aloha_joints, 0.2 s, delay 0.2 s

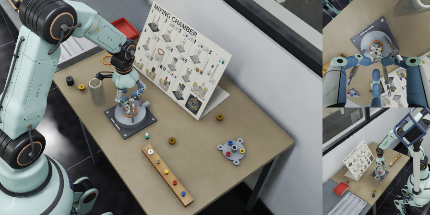R joints -15 18 120 -5 33 -9, 375 104 135, 0 0 -100, 88 47 0, 25, tips 0 -20 133, 18 10 133, -18 10 132. Torso joints 219. Base. Camera -9 -684 1235, 33 49 -81, 82 -57 -1
[-0.257, 0.307, 2.097, -0.088, 0.567, -0.162, 0.18, 0.000, -0.020, 0.133, 0.018, 0.010, 0.133, -0.018, 0.010, 0.132, 0.219, 0.000, 0.000, 0.000]

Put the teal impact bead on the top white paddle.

[-0.219, 0.109, 2.035, -0.052, 0.829, -0.371, 0.20, 0.000, -0.022, 0.133, 0.019, 0.011, 0.133, -0.019, 0.011, 0.132, 0.219, 0.000, 0.000, 0.000]
